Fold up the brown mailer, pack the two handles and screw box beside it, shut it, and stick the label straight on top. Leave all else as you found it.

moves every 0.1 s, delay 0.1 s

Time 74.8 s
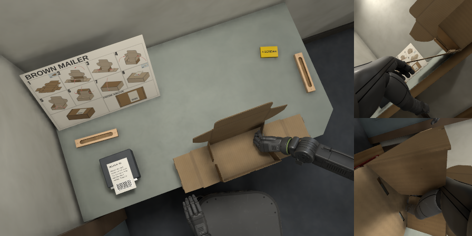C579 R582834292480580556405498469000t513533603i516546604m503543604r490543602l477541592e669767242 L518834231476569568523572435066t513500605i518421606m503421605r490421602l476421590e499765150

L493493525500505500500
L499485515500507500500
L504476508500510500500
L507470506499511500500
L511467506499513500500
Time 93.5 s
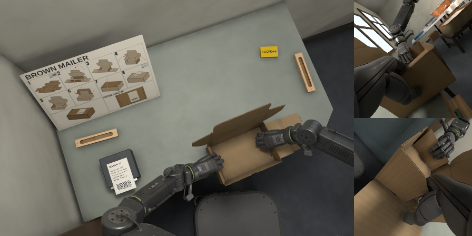C579 R588833289492598519405498468034t513516605i518563605m503563605r490564602l477565592e667762250 L538826265538591515416541466013t513471603i519446605m504445605r490445602l477444592e463742220

Rt499498500 L501497500497499507500t502475488l502505499
Rt499498500 L501497500497499508500
L501497501497499508500
Rt501500500 L501498500497499508500
Rt500501500 L501498500497500507500
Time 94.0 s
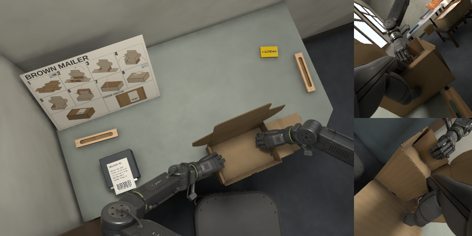C579 R588833289491598519405498468036t512514604i517563605m503563605r490564602l477565592e667762250 L538826265528595511412530464013t513472603i519447605m504446604r490446602l478445592e463738224

L501498500498500505500
Rt500501500 L500498500
Ri502503501
Lt502472487i497519492m500509496l501502499
hold
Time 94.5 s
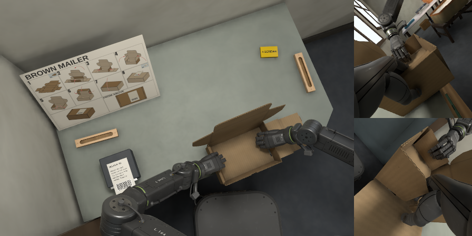C579 R588833289491598519405498468035t512515604i518563605m503563605r490564602l477565592e667762250 L538825265523597509410524463013t513472603i519447605m504446604r490446602l478446592e463736227

hold
R502502500502498499500 L500500500t502485495i502510497m500504499r500503499l500501500
R501498501503497499500t500502500i501499501m500498500r500498500l500498500 Lt501500500i503500500m500499500r500499500l500500501
R501492502506497500500t501505500i500497500 L500501500i502499500l500499500
R500486502510498502500t501511498i499493498m500497499l500499500 Lt500500499i501498500m500498500r500498500l500498500
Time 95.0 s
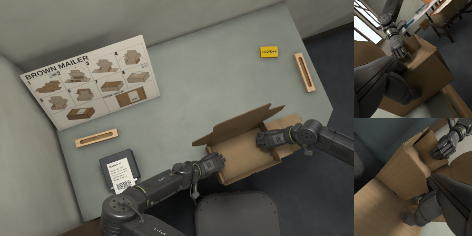C579 R588833289491598520406498466035t512515604i518565606m503563605r490564602l477565592e667762250 L538826265523597509410524463015t512474604i517447605m503446604r490446602l478446592e463736227

R499481503512500504500t500501500i499498499m500499500 Lt500500499i500498500m500498500r500498500l500497500
R499480503513500505500t499500500i500497500m500498500r500498500l500498500 L500501498t500500499i500498500m500497500r500497500l500496500
R499484503516500506500t499500501i500497501m500496501r500496500l500495500 L501503499500500502500i500498500m501498500
R499488503518500507500t500503500i500496500m500495500r500496500 L502505500499500503500
R499493502514500506500t500504500i500494500m500495500r500496500l500495500 L503507501499500504500
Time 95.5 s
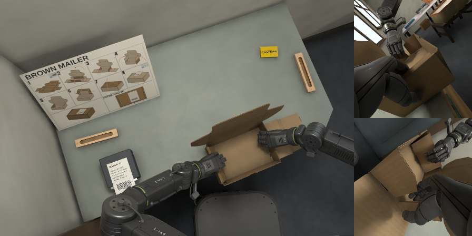C579 R587827291486593535406499465025t512521604i518559605m503559605r490560602l477561592e672760248 L538826265522597509410524463022t512477603i517442605m504442604r490442602l478442592e463736227

R500497500509500504500t500504500i500494500m500495500r500496500l500495500 L503507501498500504500t501499499
R500500500505500502500i500495500m500495500r500496500l500495500 L503506501m500500499
R501502499505500502500t500503500i500494500m500495500r500496500l500495500 L502503500499500502500t501499500i500502499m499499500r500504500l499503500
R501502498509500504500t500504500i500494500m500495500r500496500l500495500 Lt501494500i500505499m499501501r500505500
R501502497515500506500t500504500i500494500m500495500r500496500l500495500 Lt501489498i500507498m499502500r500501500l499503500
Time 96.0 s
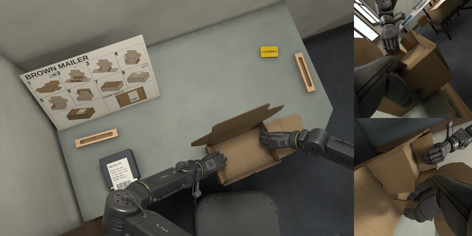C579 R587825293480586548406498465012t513526604i518551606m503551605r490554602l477554592e675761245 L539829266518598507409519463024t513478603i517442605m504441604r490442602l478442592e465736230

R501502496518500507500t500504500i500494500m500495500r500496500l500495500 Lt500487498i500506499m500503500r500502499
R501502495519500507500t500504500i500495500m500494500r500496500l500495500 Lt500490498r500502499l500501500
R502504495514500505500t500505500r500496500l500495500 Lt500495499i500504499l500501500
R503508495t500501499m500499499r500494500l500495500 Lt500499500i500503500r500501500l500502500
R502511497501500500500t501507497i500495498m500499498r500490500l500494500 Lt499500500i500502500m500499500
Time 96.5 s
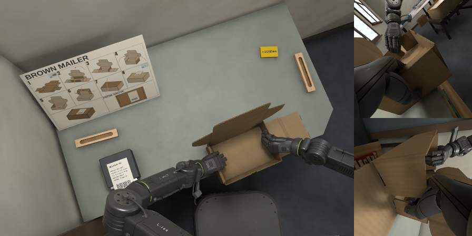C579 R587826292474571565407498464001t512530605i518543606m503544606r490548602l477546592e678763238 L539829266518598507409519463017t513474603i518444605m503443605r490444602l477445592e465736231

R501513498496500499500t502512496i499493498m500497498r500492500 Lt499501500i500501500l501500500
R499513500494500498500t503515495i499493498r500498499l501498499 Lt499501500
R499514501492500497500t505515495i499495498r501496498l502497499 Lt499501500
R494513501491500497500 Lt501501500
R488510502492500497500i500496498r501497499l501498499 Lt501502501i500501500
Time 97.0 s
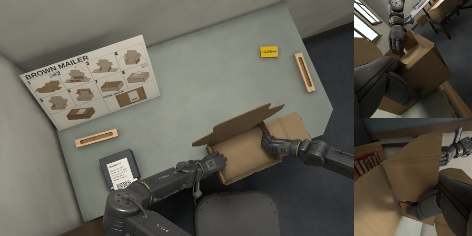C579 R587830291474573563407498464000t510530604i517540605m503542605r489543603l476542592e676763240 L539829266518598507409519463020t512476604i518444605m503442605r490444602l477445592e465736231

R481509501493500498500i500497499 Lt501501501l499500500
R479507500495500498500l499499500 Lt500503501i500498500r500497500l499495500
R484510499 Lt500502500
R490513499t502513496i499493497 Lr500497500l500496500
R496513499 Lr500499500
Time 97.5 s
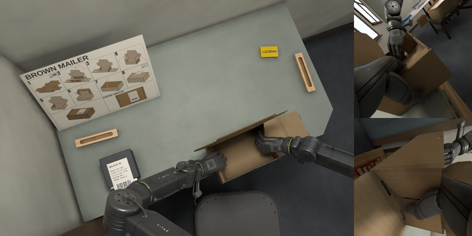C579 R581833291477580556407498464000t513531604i517543606m503541604r490540602l476540592e670765244 L539829266518598507409519463025t513479605i518441605m503442605r490442602l477441592e465736231

L500500500
Lm500501501r500501500
hold
hold
hold
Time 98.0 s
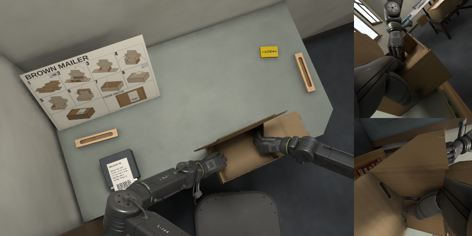C579 R581833291478581555406498465000t513529605i517542605m503541604r490540602l476540592e669765244 L539828265518598507409519463025t513479604i518441605m503442606r490442602l477440592e465736231

Lm500501499
Li500501499
L499501502
L499501503
Li500502500
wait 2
L498498502500499500500t500498500i500499500r500503500l500502500
L496496504t500495500r500505500l500505500
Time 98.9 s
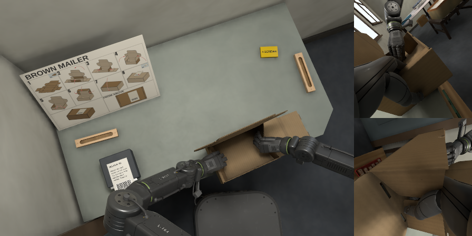C579 R581833291478581555406498465000t513529605i517542605m503541604r490540602l476540592e669766244 L539829266518598507409519463025t513479604i518442605m503442605r490442602l477440592e465736231

L494494505m499500500r500505500l500505500
L494494505500499500500t500496500i500499500m499500500r500500499l500504500
L495495504t501492497i500505499m500503499r500503499
Lt502480492i499512497m501507498r500505498
Lt504471485i499518494m501511496l500503499
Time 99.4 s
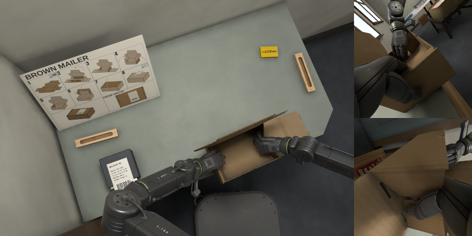C579 R581833291478581555406498465000t513529605i517542605m503541604r490540602l476540592e669766244 L537827267517598508410519462016t513472603i518443605m503443605r489444602l477445592e465734231

Li499515495r501505498l500504499
Lt503476487m500506498l500502500
Lt502477488i500511496r500502500
Li500512496m500506498
Lt503476487m500507498l501502500
Lt503475487i500513496r500503499
Lm501508497l501503499
Li500513495
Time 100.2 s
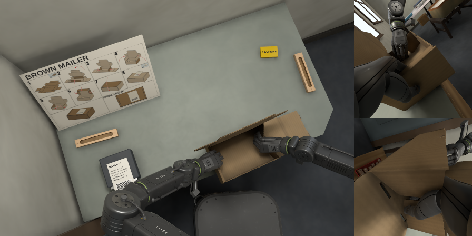C579 R581833291478581555406498465000t513529605i516541605m503541604r490540602l476540592e669765244 L536827267517598507410519462004t513466602i517450604m503450604r489449601l477448592e464734231

hold
Ll500501500
hold
L503506500499499501500t501480491i499509497m500506498
L505517496498499505500t500484493i500507497m500504498r500501500
Rt501514495l501499499 L506524494497500506500t500487495i500505498
L505525495t501490497i500504499m500503499
R499510500 L504520498498500503500t503491497i500503499m500503499
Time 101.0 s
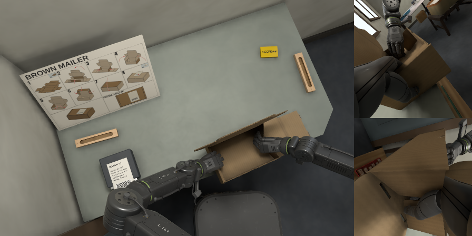C579 R581833291478581555406498465000t513529605i516541605m503541604r490540602l477539591e669765244 L537831266513599506409514461005t510467603i518450604m504450604r489449602l477448592e466735232

L502516500t504491498i500502500m500502500
R499508500t500507498i500497499 L501514500t503490496i500503499m500501500
R499506500t500500501i500500501 Li500502499
R499503500t500499500i500501500m500501500r500501500l500501500 Lt503490496
R499500500t500499500i500502501m500502500r500502500l500502500 Lt503490497
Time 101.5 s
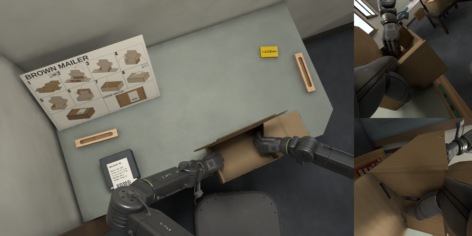C579 R581833291478581555407498465002t513527605i516542605m503541604r490540602l477539591e669765244 L538833266511599505409512461006t511469603i518451604m504451604r489449601l477448592e467737234

R501496500497500499500t500498499i500502501m500503500r500503500l500503500
R505490501490500497500t500498499i500503500m500504500r500504500l499504500
R509485501484500494500t500492500i500512501m500511501r500514501l499513501 Lt502490497
R512482501479499492500t500486499i500516500m500514501r500517501l499518501
R513482501477499491500t500488500i501518499m500516501r500517500l499517501
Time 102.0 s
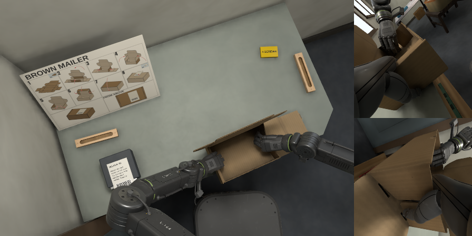C579 R583830291482589542407498465021t513519605i516552608m503552605r490553602l476553592e670762248 L538833266510599506409512461007t512470604i518451603m504451604r489449601l476449592e467737233

R513483502476499490500t500494500i501507498l500509500 Li500501500
R510486502480499492500t500501500i501506499l501507499 Lm500499500
R506491501
hold
R501499500498500499500t500501500l500501500 Lm500501500
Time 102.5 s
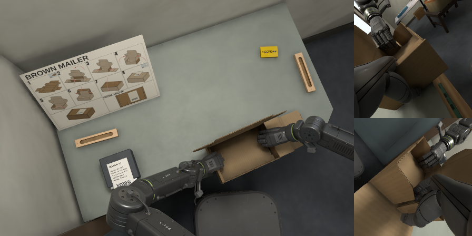C579 R588825290491598520407499464035t513515604i517562606m503563605r490563602l477565591e669758253 L537833266510599506409512461007t512470604i518451604m504450604r489449601l476449592e467737233

hold
hold
R500507500 L501504498499500498500
R500513500 L501500498499500497500
R500519500 L501499498500500495500
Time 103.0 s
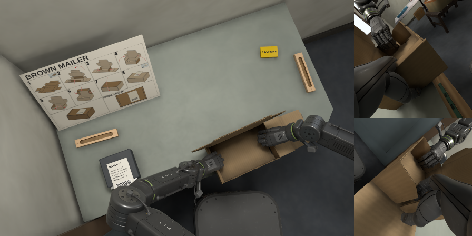C579 R588826290492598519407499464035t513515604i517563606m503563605r490563602l477565592e669758254 L537833266510599506409512461007t512470603i518451604m504450604r489449601l476449592e467737233

R500520499 L501498499501500494500
R501520498 L501498499502500493500
R501520498 L500499498502500493500
R501514499 L499501498t502488496
R500509499 L499504498
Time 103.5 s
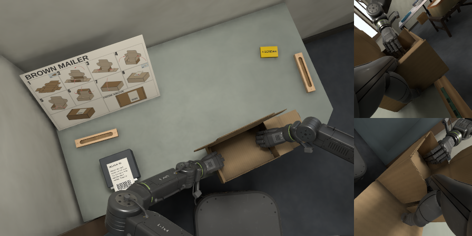C579 R588834290491598519407499464035t512515604i517562605m503563605r490563602l477565592e666761252 L538832266517598508410518461008t512471604i518451604m504451604r489449601l477448592e466739230

L499507499
Ri501501500 L499509499
R501507500 L499511499
L499513499
hold
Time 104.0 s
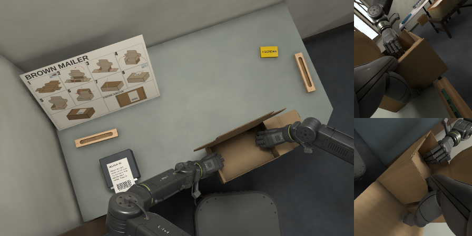C579 R588834290491598519407498464035t512515604i517563605m503563605r490563602l477565592e665761252 L538833266518598508409519462008t512471604i518451604m504451604r489449601l477448592e466740229

Rt501500501 L499512499
Ri502501501
hold
Ri502502501
Rt501500500
L499513499
L499514499
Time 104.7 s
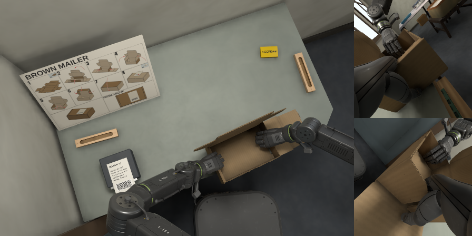C579 R588834290491598519407499464034t512516605i517563605m503563605r490563602l477565592e665761252 L538833266517598508409519463007t512471604i518451604m504451604r489449601l476448592e466740230

Rt501500500 L499515499
Ri502502501
hold
hold
hold
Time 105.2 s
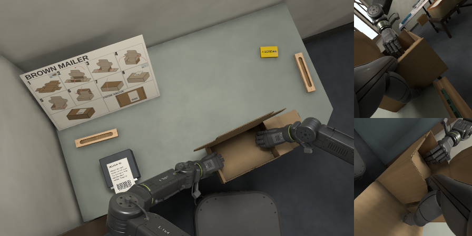C579 R588834290491598519407498464035t513515605i518563605m503563605r490563602l477565592e665761252 L538833266517598508409519462007t512471604i518451604m504451604r489449601l476448592e466740230

Ri502503501
L499513499t501490497r500499500l501500500
L499510499500499499500t501496499i500497501m500497501r500497501l500497500
Rt501500500 L499506500t501505500i500492501m500493501r500493501l499494500
R500505499 L500503500500500499500t500509500i500490501m500491501r500492501l499493500
R500503499500500499500 L500493500500500500500t500509501i500493501l500495500
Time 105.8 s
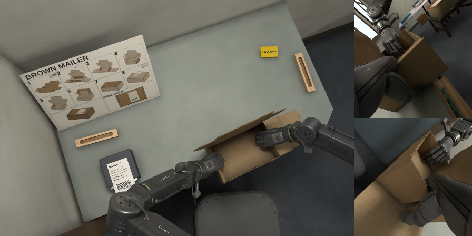C579 R588834291491598519407498464035t513515604i518563605m503563605r490563602l477565592e666761252 L538833266517598508409519462015t513473604i518446605m504446605r489445602l476443592e466740230

R500501499 L501474500499499502500l501496500
R499491499501500500500t501496500i501509501m500505500r500505500l500504500 L502455500498498503500t500502500l501497500
R496471497t500495500i501510501e510487506 L503441498497497504500l501499500
R495453496500501501500t499496500i500506500m500503500e516480508 L509444501496496505500
R497448495497505502500t499493500i499504499m500506500r500507500l500507500 L524460510496493507500e515463535
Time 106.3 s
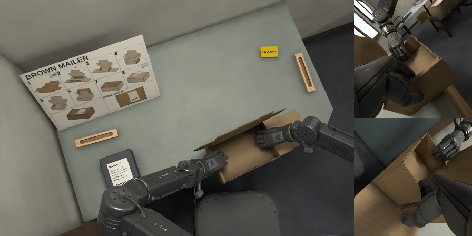C579 R586826290491598519407498464045t513511605i519571606m503567605r490568602l477569592e669758253 L539817266513599506410514459026t512480604i518441605m504441605r489440603l477438592e463725233

R501456495493509504500t499493500i498503499m500507500r500507500l500505500 L537480520495490509500
R505467496490513506500 L544497526495489510500
R508474497488516508500l500501500 L541512524495490508500
R510480496487518509500l500502500 L530529516497493505500
R513483494487518509500t500496500i500504500m500504500r500504500l500505498 L518543508
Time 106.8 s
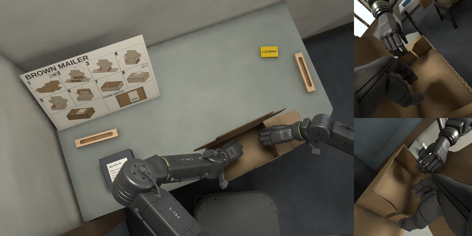C579 R588813289486599510403489480057t512505605i517574605m503574605r490574602l477575592e675754253 L552814275501600500415501448026t512480604i518441605m504441605r489440603l477438592e474721249

R517486491489518510500t500496500i500505500m500505500r500505500 L507551502
R522489489493518511500 L502548499
R529495486497519512500t500498500i500501500l499503499 L500537498501500500500
R535499482501519513500 L500525498
R539503480502520514500 L500517499
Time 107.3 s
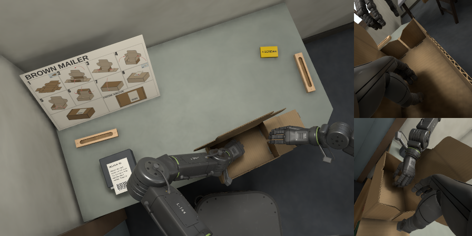C579 R596808285473596504404473508066t512500605i517579605m503579605r490579602l477578591e686751243 L555832276500600499416500446026t512480604i518441605m504441605r489440603l477438592e482736251

R541505479503520515500 L499513499
R541507480504520514500
R539509482504520513500
R535512484504520512500
R532516486505521511500
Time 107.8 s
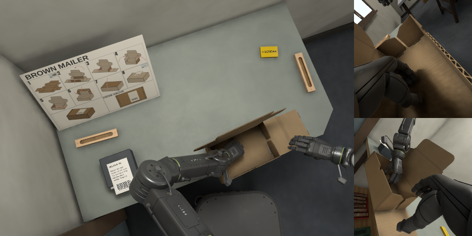C579 R611809277457588518417453532066t512500605i517578605m503579605r490579602l477580590e698749222 L555834276500600500416500446026t512481604i518442605m504442605r489440603l477438592e483739250

R527518488506522509500 Lt500499501i500498501
R522519490506523507500 Lt500501501
R518520492506524505500 Lt501496500i500501500m500501500
R515521494506524504500e458531439 L498508499t501493499i500503500
R513522494506524504500e449531443 Lt501495499
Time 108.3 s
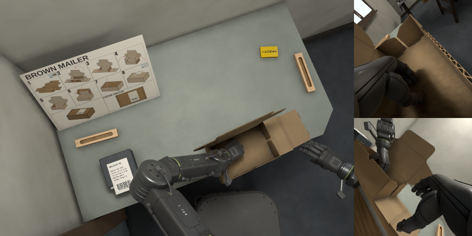C579 R621816274455581538437441550066t512500605i517578605m503579605r490579602l477580590e692760194 L555834276500600500416500446026t512480604i518442605m504442605r489440603l477438592e483739251

R511524494506524504500e440530448 Lt500496500i500502500
R510525495506524504500e429529452 Lt500497500i500501500
R509525495506524504500e420527459 Lt500497500m500499500
R508525496506524505500 Lt500498500
R507528496505522504500 Li499500500
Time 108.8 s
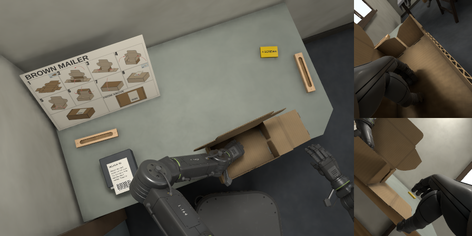C579 R626825273466574558460433562066t512500605i517578605m503579605r490579602l477580590e667772173 L555834276500600500416500446026t512480604i518442605m504442605r489440603l477438592e483739251

R506536498504518503500 Lt500499500
R504546500503513502500
R501557503e464520531 Lt501499500
R498556504e478519537 Lt501498500i500501500
R498539504 Lt501497500
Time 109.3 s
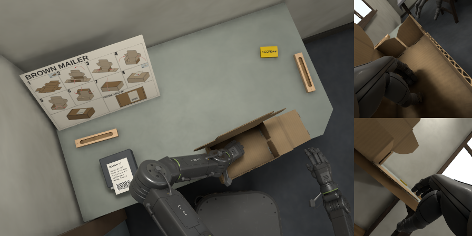C579 R629842273476569568476428565066t512500605i517578605m503579605r490579602l477580590e641780172 L555834276500600500416500446026t512480604i517442605m504442605r489440603l477438592e483739251

Lt501496500i500502500m500501500
hold
R500501500499500500500
hold
R500499500 Lt501498500i500501500m500499500
R501484494 L498508499500501500500
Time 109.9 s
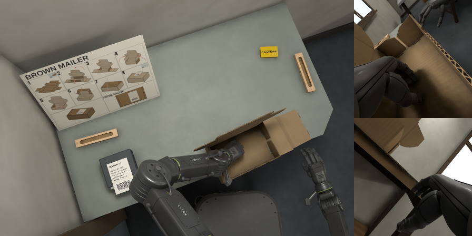C579 R628849274476569568477428565066t512500605i517578605m503579605r490579602l477580590e639783179 L555834276500600500416500446025t512480604i517442605m504442605r489440603l477438592e483739251

R502464486 L499508498500502500500t501499500
R501450482e513478455 L499508496500503500500
R497447485500498500500e518477458 L500508495500504500500t501498500
R492456497498493498500 L500508494500504500500t501496500i500502500m500501500
R487468510495486497500 L500508494500504500500t501495500
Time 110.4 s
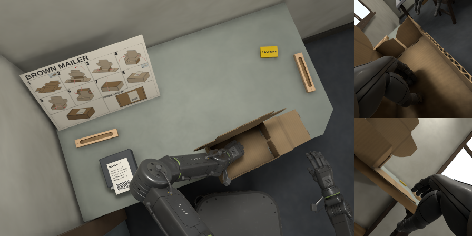C579 R628834269476570567476429566066t512500605i517578605m503579605r490579602l477580590e642777168 L555834276500600500414500449025t512480604i517442605m504442605r489440603l477438592e483738251

R482479521494481495500 L500508494
R478486528493478495500 Lt502497500
R476489532493478495500 Lt502499500i501501500
R475490533492477494500 L500508497t503500500m500499500
R475491533492477494500 Li501500500
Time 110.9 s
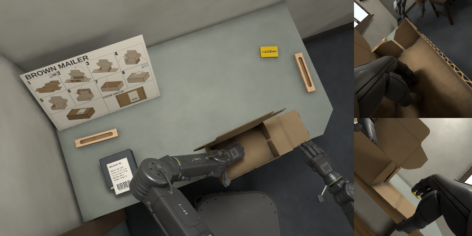C579 R620826278464577552454437562066t512500605i517578605m503579605r490579602l477580590e666775176 L556834275500600500413500451023t510478604i517442605m504443605r489440603l477438592e483738251

R476491533492477493500 Lt503500500
R477493530492479494500
R477496526492481494500e525473584 Lt503497500i501501500
R475503515494487496500e508484561 Lt503496500m500500501
R472510504497492497500 Lt503494500i500502500
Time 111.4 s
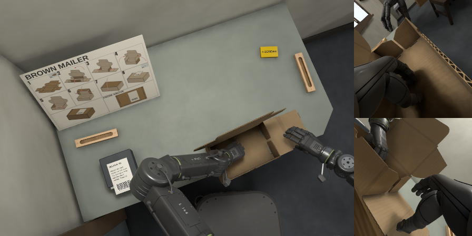C579 R608824289459585532432448551066t512500605i517578605m503579605r490579602l477580590e686767211 L556834275500600500413500451024t510479603i517443604m504443604r489440603l477438592e483738251

R472511495
R473507492 Lt503495500i500501500
R476502492 Lt503497500
R479500493 Lt503498500i501500500
R500495500 Lt503499500
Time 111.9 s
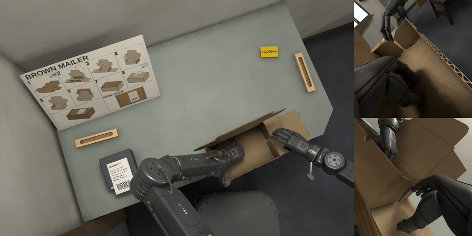C579 R598827287459587528428450549066t512500605i517578605m503579605r490579602l477580590e683767221 L556834275500600500413500451023t510478604i517443605m504442605r489440603l477438592e483738252

R526490508 Li500499500m500499500
R542489506501504501500 Lt503500501i500499501
R543493497503510503500 Lt503498500
R536499484506515505500 Lt503496500i500501500m500500501
R531503474507519505500 Lt503497500
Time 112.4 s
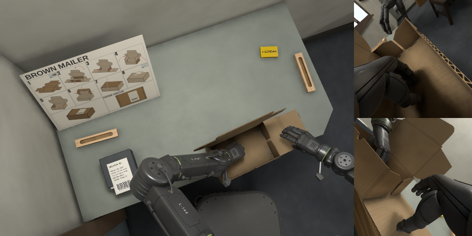C579 R608824288459585532432448552066t512500605i517578605m503579605r490579602l477580590e686765216 L556834275500600500413500452023t509479604i518444605m503442605r489440603l477438592e483738252

R530507468508522505500e460523407 Li500499500
R530508466508523505500e446519408 Lt503498500
R530509466508524505500e434514414
R529509466508524505500e426508425
R527511467508524505500e422504439 Lt504497500
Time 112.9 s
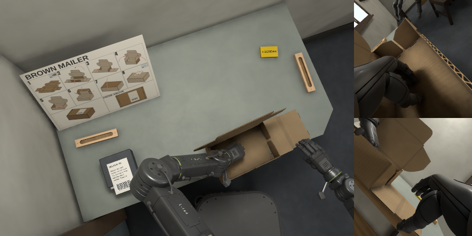C579 R620825277464577552454437562066t512500605i517578605m503579605r490579602l477580590e671773181 L556834275500600500413500452023t509479603i517444604m503442605r489440603l477438592e483738252

R524514469508523505500e422502455
R519524475507519504500e433505477
R513537483504513503500
R507551492 Lt504496500m500501500
R502560500 Li500501500
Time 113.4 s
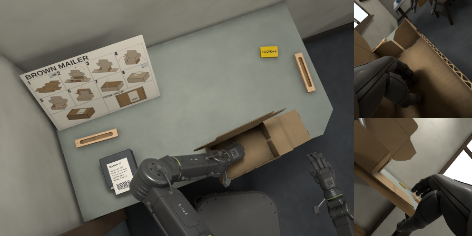C579 R629834267475570567475428565066t512500605i517578605m503579605r490579602l477580590e644776165 L556834274500600500412500452023t509478603i517443604m503442605r489440603l477438592e483738251

R500549502500501500500
R499529502 Lt504496500
hold
hold
hold
